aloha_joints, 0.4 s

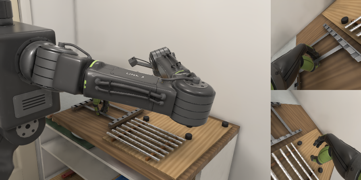R joints 72 66 -73 118 64 -62 34, 474 -231 124, 0 0 -100, 93 37 0, 36, tips 15 21 124, 24 72 125, 7 73 125, -10 40 66, -22 39 60. L joints 67 23 -94 120 28 -95 98, 398 21 14, -1 0 -100, -100 -4 1, 7, tips 16 -35 124, 26 -57 125, 5 -57 125, -9 -40 58, -21 -40 53. Torso joints 405. Base. Camera -285 -731 524, 72 59 -37, 65 -76 4
[1.162, 0.407, -1.644, 2.093, 0.496, -1.657, 1.715, 0.08, 0.016, -0.035, 0.124, 0.026, -0.057, 0.125, 0.005, -0.057, 0.125, -0.009, -0.040, 0.058, -0.021, -0.040, 0.053, 1.256, 1.144, -1.276, 2.067, 1.116, -1.082, 0.592, 0.38, 0.015, 0.021, 0.124, 0.024, 0.072, 0.125, 0.007, 0.073, 0.125, -0.010, 0.040, 0.066, -0.022, 0.039, 0.060, 0.405, 0.000, 0.000, 0.000]

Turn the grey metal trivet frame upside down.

[1.167, 0.416, -1.595, 2.057, 0.610, -1.622, 1.664, 0.00, 0.020, -0.072, 0.104, 0.020, -0.039, 0.116, 0.005, -0.039, 0.114, -0.010, -0.042, 0.056, -0.021, -0.041, 0.052, 1.256, 1.144, -1.276, 2.066, 1.116, -1.082, 0.592, 0.38, 0.014, 0.021, 0.124, 0.024, 0.073, 0.125, 0.007, 0.072, 0.125, -0.010, 0.041, 0.066, -0.021, 0.039, 0.060, 0.405, 0.000, 0.000, 0.000]
